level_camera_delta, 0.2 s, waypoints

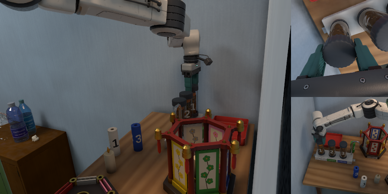R 190 307 976, 0 100 0, -61 0 -79, 56. Base. Camera 490, -3 32 95, 100 9 0

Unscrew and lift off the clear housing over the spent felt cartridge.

R500500500499446500490 B500500500
